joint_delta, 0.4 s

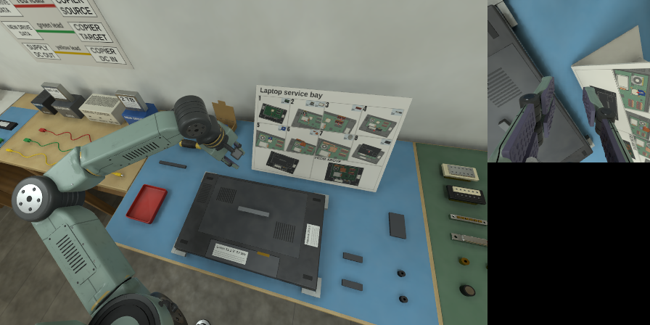R joints -64 110 70 115 71 82 61, 690 -29 1007, 27 -16 -95, 85 -43 32, 34. Torso joints 618. Base. Camera 342 -226 1562, 50 25 -83, 28 -95 -12

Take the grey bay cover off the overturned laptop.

R582504488577455592175500 B500500500
